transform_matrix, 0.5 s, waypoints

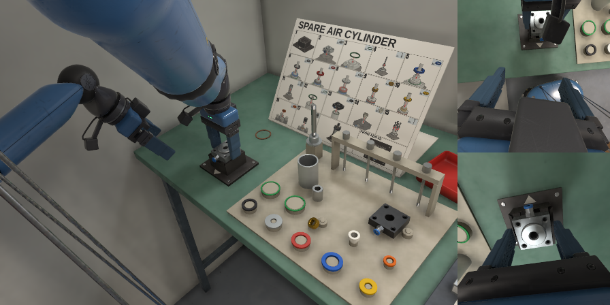R 494 141 863, -1 0 -100, 13 99 0, 65. L 353 203 955, 46 -19 -86, -39 -92 0, 94. Base. Camera -8 -416 1431, 53 58 -61, 64 -75 -15
right matrix: -0.992 0.127 -0.009 0.494 0.127 0.992 0.001 0.141 0.009 0.000 -1.000 0.863; gripper: 0.065
left matrix: 0.797 -0.386 0.464 0.353 -0.334 -0.922 -0.194 0.203 0.503 0.000 -0.864 0.955; gripper: 0.094
base: 0.000 0.000 0.000

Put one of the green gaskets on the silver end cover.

right matrix: -0.947 0.321 -0.005 0.489 0.321 0.947 0.004 0.109 0.006 0.003 -1.000 0.903; gripper: 0.061
